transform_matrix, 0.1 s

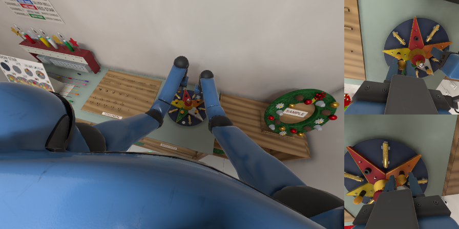R 633 -38 67, -1 -1 -100, 0 -100 1, 37. L 601 108 156, 2 0 -100, 1 -100 0, 22. Base. Camera 91 17 811, 44 12 -89, 27 -96 0
right matrix: 1.000 0.005 -0.010 0.633 0.005 -1.000 -0.005 -0.038 -0.010 0.005 -1.000 0.067; gripper: 0.037
left matrix: 1.000 0.010 0.023 0.601 0.010 -1.000 -0.002 0.108 0.023 0.002 -1.000 0.156; gripper: 0.022
base: 0.000 0.000 0.000

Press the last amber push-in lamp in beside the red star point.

right matrix: 1.000 0.005 -0.011 0.633 0.004 -1.000 -0.006 -0.039 -0.011 0.006 -1.000 0.070
left gripper: 0.000
